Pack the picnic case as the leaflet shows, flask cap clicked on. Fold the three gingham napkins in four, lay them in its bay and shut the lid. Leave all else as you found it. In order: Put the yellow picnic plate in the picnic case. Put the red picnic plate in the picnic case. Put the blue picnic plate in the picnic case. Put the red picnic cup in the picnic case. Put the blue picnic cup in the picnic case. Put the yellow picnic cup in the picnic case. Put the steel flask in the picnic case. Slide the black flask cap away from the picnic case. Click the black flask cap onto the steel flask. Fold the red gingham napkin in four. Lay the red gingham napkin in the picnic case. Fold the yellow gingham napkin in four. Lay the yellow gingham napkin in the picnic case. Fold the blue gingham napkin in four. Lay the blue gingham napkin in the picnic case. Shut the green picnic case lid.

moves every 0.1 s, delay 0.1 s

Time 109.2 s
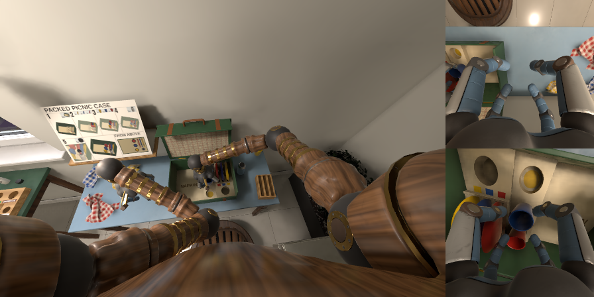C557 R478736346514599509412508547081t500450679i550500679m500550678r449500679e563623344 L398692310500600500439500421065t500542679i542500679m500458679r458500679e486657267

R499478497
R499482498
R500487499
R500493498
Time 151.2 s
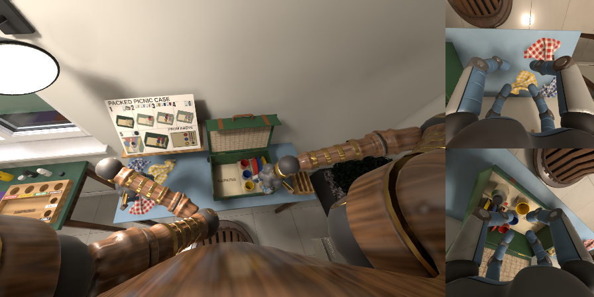C557 R560699325488599513401488503046t500467679i532500679m500533679r468500678e655572311 L398692310500600500439500421065t500542679i542500679m500458679r458500679e485658267

B499565502
B499562502
B499558502
B499553502
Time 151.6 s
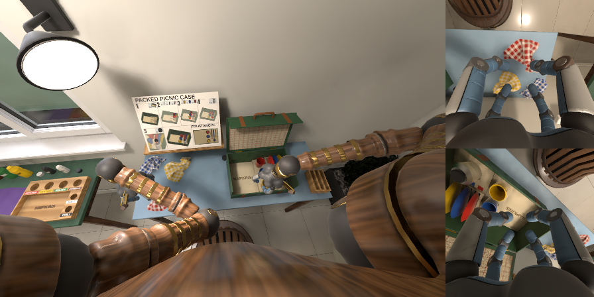C557 R561699325488599513401488503046t500467679i532500679m500533679r468500678e658572311 L398692310500600500439500421065t500542679i542500679m500458679r458500679e489657268

B500547502
B500541502
B500534501
B499526501
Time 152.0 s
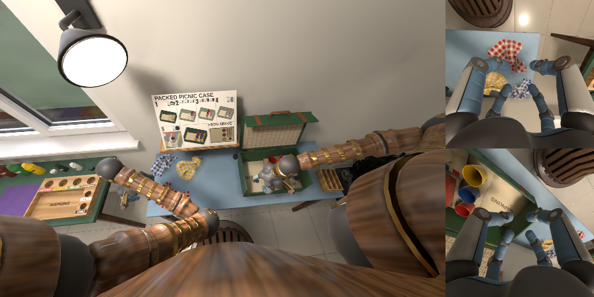C557 R561699325489599513401488503046t500467679i532500679m500533679r468500678e656572311 L398692310500600500439500421065t500542679i542500679m500458679r458500679e486657267

B499518501
B500510500
hold
hold
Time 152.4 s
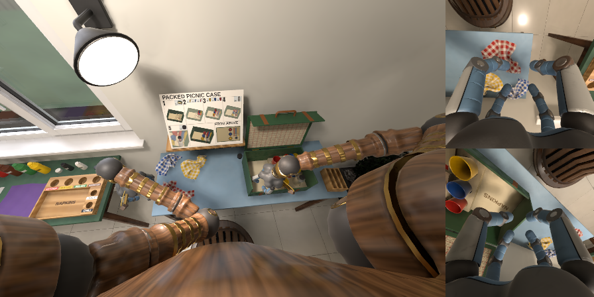C557 R561699326489599513401488503046t500467679i532500679m500533679r468500678e656572311 L398692310500600500439500421065t500542679i542500679m500458679r458500679e487657268

hold
hold
hold
hold
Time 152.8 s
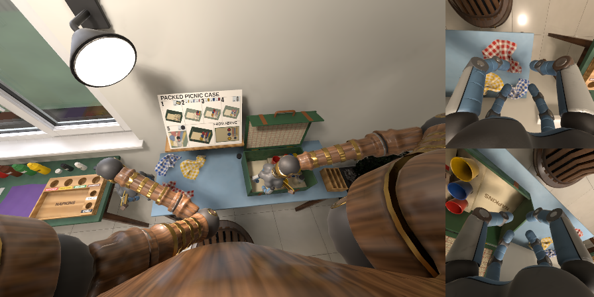C557 R560700325488598513401488503046t500467679i532500679m500533679r468500678e654572311 L397692310499600500439499421065t500542679i542500679m500458679r458500679e485657267

L501501499500498499500t500495500i495500500m500505500r505500500
L506503501500497498500
R501500499 L509504502501495498500t500495500i495500500m500505500r505500500
L510505502501493497500t500495500i495500500m500505500r505500500e508495503
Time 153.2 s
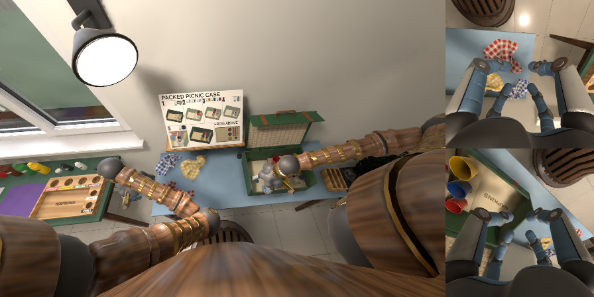C557 R561699325488599513401488503046t500467679i532500679m500533679r468500678e655572311 L400693311501600500441501419057t500538679i538500679m500462679r462500679e487657268

L512507502501491496500t500495500i495500500m500505500r505500500e508495504
L514508503501490495500t500495500i495500500m500505500r505500500e511493505
L517510504501488494500t500495500i494500500m500505500r505500500e514490506
L520511504502486493500t500495500i495500500m500505500r505500500e517488507
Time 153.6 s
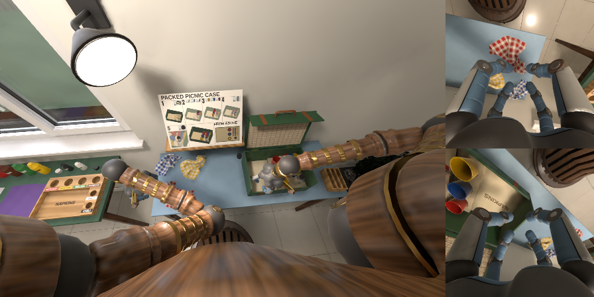C557 R561700325488598513401488503046t500467679i532500679m500533679r468500678e654572311 L406696312508600502454505411045t500532679i533500679m500467679r467500679e491654269

L521511504502486493500t500495500i494500500m500506500r506500500e518487508
L522511504501486493500t500495500i494500500m500506500r506500500e518486508
L522512505501486493500t500495500i494500500m500506500r506500500e517485507
R499499499 L521512505502485493500t500495500i494500500m500506500r506500500e517486505
